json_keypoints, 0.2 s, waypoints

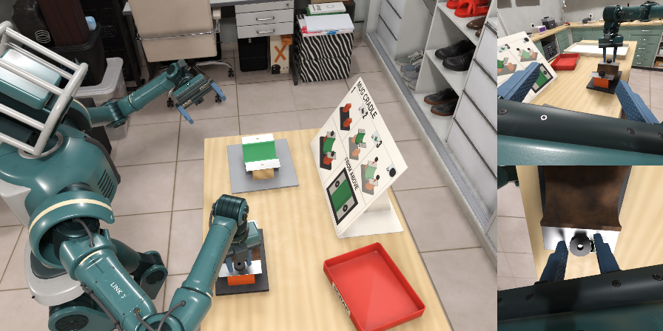R 373 -315 93, 0 0 -100, 100 -6 0, 38. L 467 124 265, 11 -99 -7, -94 -8 -33, 110. Base. Camera 207 -893 997, 25 68 -69, 91 -41 -6
{"right": {"points": [373.4, -314.9, 212.8, 344.6, -313.3, 92.8, 402.3, -316.5, 92.8]}, "left": {"points": [453.3, 242.9, 273.3, 405.6, 118.5, 243.6, 527.9, 129.4, 286.3]}, "base": [0.0, 0.0, 0.000]}

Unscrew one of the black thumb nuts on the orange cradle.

{"right": {"points": [373.4, -314.8, 211.8, 349.3, -299.1, 91.8, 397.7, -330.7, 91.8]}, "left": {"points": [453.3, 242.8, 273.0, 405.7, 118.4, 243.3, 528.0, 129.3, 285.9]}, "base": [-0.1, 0.3, 0.000]}
